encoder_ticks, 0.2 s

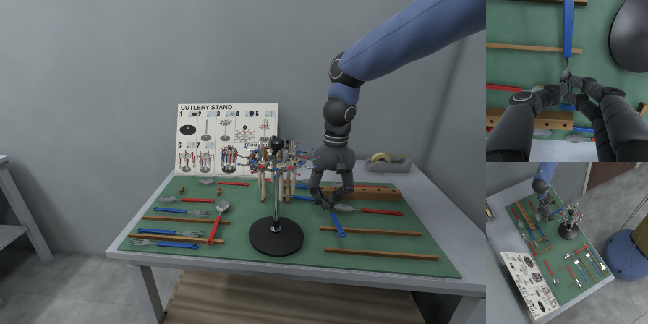R joints 75 55 -106 91 -61 -10 35, 711 -457 69, 0 -1 -100, 0 100 -1, 0, tips 0 -10 175, 15 13 179, -15 4 176. Torso joints 896. Base. Camera 76 -320 504, 88 16 -44, 15 -99 -5
2899,2672,838,3083,1349,1937,2445,0,0,-10,175,15,13,179,-15,4,176,896,0,0,2048

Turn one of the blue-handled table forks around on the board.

2904,2679,830,3096,1352,1935,2381,1,0,-2,172,15,3,175,-15,3,175,896,0,0,2048
